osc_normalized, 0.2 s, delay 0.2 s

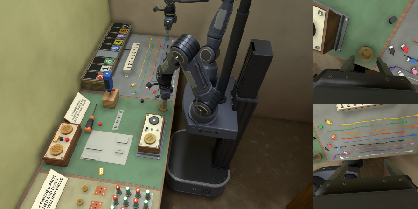R 323 -307 1092, 0 0 -100, 0 -100 0, 110. L 287 85 880, 0 0 -100, 32 -95 0, 68. Base. Camera 177 1069 1890, 10 -68 -72, -99 -17 2

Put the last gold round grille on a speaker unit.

[0.000, 0.000, 0.000, 0.000, 0.000, 0.000, -1.00, -0.005, 0.000, -0.127, 0.000, 0.000, 0.000, -0.39, 0.000, 0.000, 0.000]
